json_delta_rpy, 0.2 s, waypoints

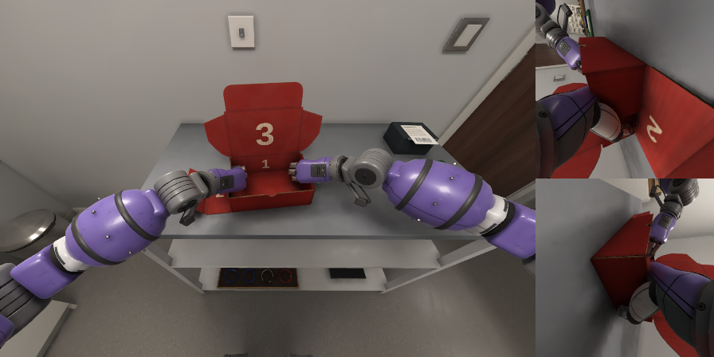R 573 -112 23, 71 4 -70, -6 100 0, 8, tips 14 38 122, 21 61 124, 4 61 125, -12 61 121. L 562 110 24, 82 16 -55, -12 99 11, 0, tips 17 -40 124, 22 -52 125, 3 -51 124, -12 -50 120. Base. Head 0 48. Camera 176 0 442, 67 0 -74, 0 -100 0

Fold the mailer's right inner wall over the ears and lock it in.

{"right": {"position": {"x": 1.4, "y": -1.8, "z": -3.0}, "rotation": {"roll": 0.3, "pitch": -2.3, "yaw": 1.0}, "grip": 0.00, "thumb": {"thumb_x": 3.0, "thumb_y": 18.0, "thumb_z": -7.5}, "index": {"index_x": 0.0, "index_y": -9.5, "index_z": -3.5}, "middle": {"middle_x": 0.0, "middle_y": -7.0, "middle_z": -3.0}, "ring": {"ring_x": 0.0, "ring_y": -3.0, "ring_z": -0.5}}, "left": {"position": {"x": 1.2, "y": 1.3, "z": -13.7}, "rotation": {"roll": 0.3, "pitch": -5.4, "yaw": -0.9}, "thumb": {"thumb_x": 3.1, "thumb_y": -35.7, "thumb_z": -20.1}, "index": {"index_x": -3.6, "index_y": 21.0, "index_z": -11.0}, "middle": {"middle_x": 0.9, "middle_y": 6.8, "middle_z": -3.7}, "ring": {"ring_x": 0.4, "ring_y": 1.4, "ring_z": -0.6}}}
